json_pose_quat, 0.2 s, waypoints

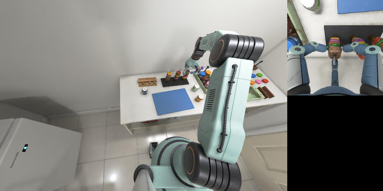R 613 -156 117, 0 0 -100, 38 93 0, 44, tips 0 -31 132, 26 14 133, -25 14 132. Base. Camera 35 211 731, 49 0 -87, 1 -100 0
{"arm": {"position": [0.613, -0.156, 0.117], "rotation": [0.003, 0.191, 0.982, -0.001], "gripper": 0.044, "thumb": [0.000, -0.031, 0.132], "index": [0.026, 0.014, 0.133], "middle": [-0.025, 0.014, 0.132]}, "base": [0.000, 0.000, 0.000]}

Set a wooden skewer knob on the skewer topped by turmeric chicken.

{"arm": {"position": [0.613, -0.156, 0.118], "rotation": [0.003, 0.188, 0.982, 0.000], "gripper": 0.046, "index": [0.027, 0.015, 0.133], "middle": [-0.027, 0.014, 0.132]}}
